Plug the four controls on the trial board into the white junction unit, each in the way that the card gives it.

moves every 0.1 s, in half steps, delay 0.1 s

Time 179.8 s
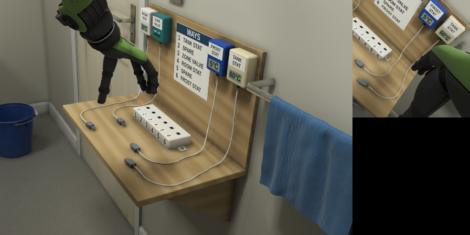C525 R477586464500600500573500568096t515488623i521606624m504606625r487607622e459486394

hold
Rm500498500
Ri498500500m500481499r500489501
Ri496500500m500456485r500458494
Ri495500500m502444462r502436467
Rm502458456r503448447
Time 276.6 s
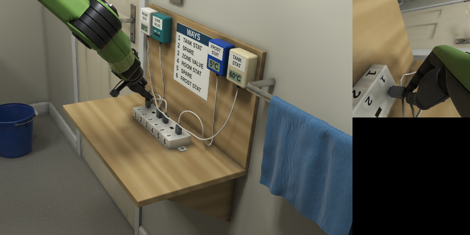C525 R484633572561573533449503586000t510540623i516553626m507544563r490542557e460553478

hold
R507522488497502501500
hold
hold
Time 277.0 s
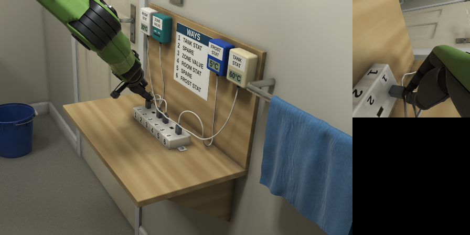C525 R484634572561572533450503586000t510540623i516554626m507545563r490543556e460554478

hold
R503510490
R502506492
R502502497
R501498498
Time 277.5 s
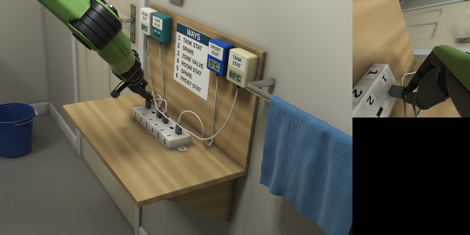C525 R484634572561573532450503586000t511541623i516553626m507545563r490543556e460553478

R499496497
hold
R498498499
hold
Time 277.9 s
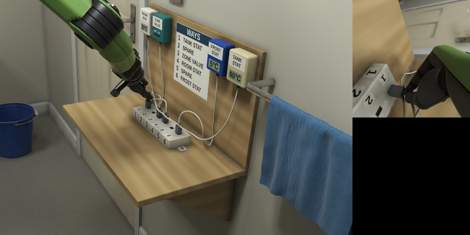C525 R484633572561573532450504587000t512541624i516553626m507545563r490543556e460553478

R499498497
hold
R498500499
hold
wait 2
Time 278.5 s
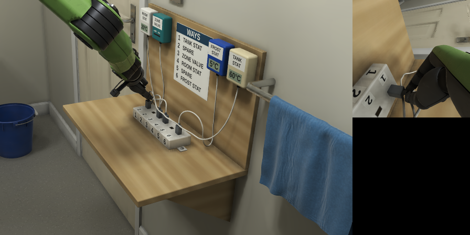C525 R484633572561573532450504587000t512541624i516553626m507545563r490543556e460553478

Rr500501500
Rt504513495i503485494m500500502r500500501
Rt503499499i500500498m500498504r500499505
Rt503487501i499512500m500499509r500498508
Rt503485501i498515500m500500506r500500507
Rt502485501i498515500m500500504r500499505
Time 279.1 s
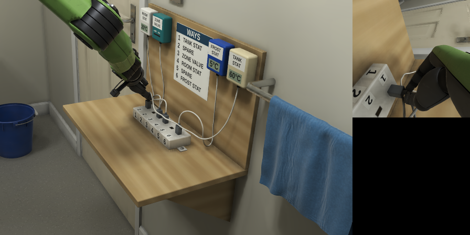C525 R484633572561573532450504587002t514534624i516559625m507543569r490541562e460553478

R500498500t500493500i499507500m500500502r500499503
Rt500498500i500501500m500500502
Rt500501500m500500502
R497494498499500502500m500500502
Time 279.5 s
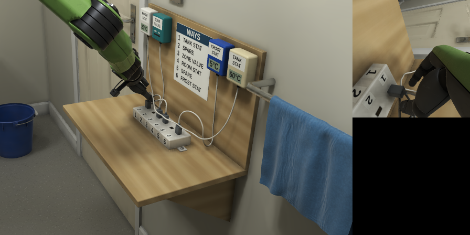C525 R484633572561573532450504587017t515524624i515569626m507544572r490540566e460553478

R490484497498500503500
R489474496497500505500
R490470494495500504500
R481468489492500505500
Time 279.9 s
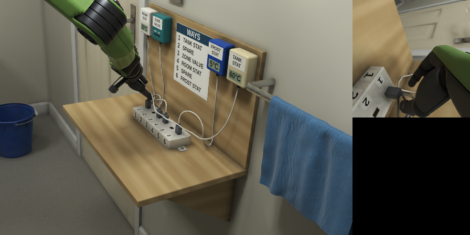C525 R482629571559575530450504587016t515525625i515568626m507544574r490540566e465547478

R470468484491500507500
R451472476488498505500
R436478467486498501500
R438474468486500496500
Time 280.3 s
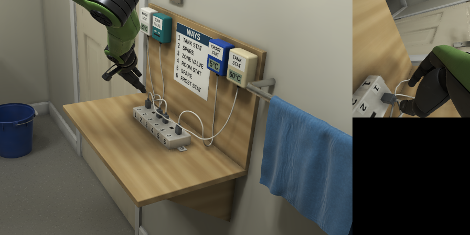C525 R474623567556579525449509586016t515525625i515568626m507544574r490540566e470537478

R449464472486500492500
R462464478486500492500
R471470483490500494500
R483482490
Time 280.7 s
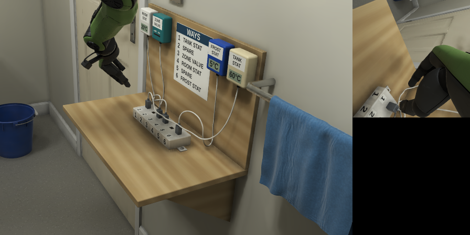C525 R464616561560578517450520584016t515525625i515568626m507544574r490540566e474527481

R496494495498500499500
R501500498
hold
hold
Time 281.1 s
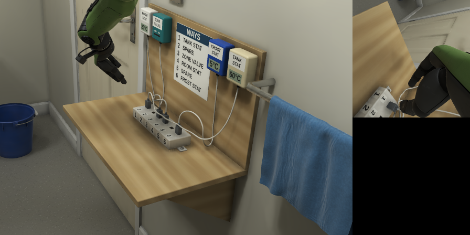C525 R463615560561578516450522584016t515525625i515568626m507544574r490540566e475526482

hold
hold
hold
hold
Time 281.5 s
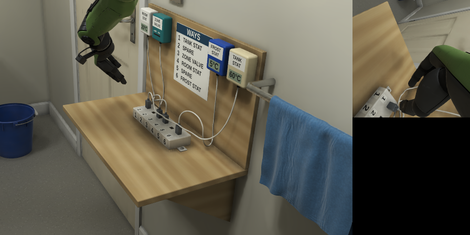C525 R463615560561578516450521584016t515525625i515568626m507544574r490540566e475526482

hold
hold
hold
hold
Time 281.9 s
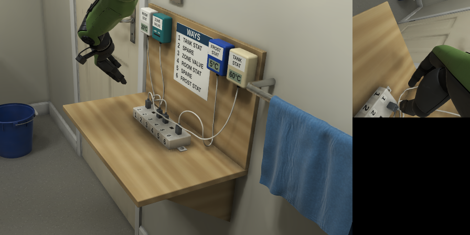C525 R463615560561578516450521584016t515525625i515568626m507544574r490540566e475526482

done
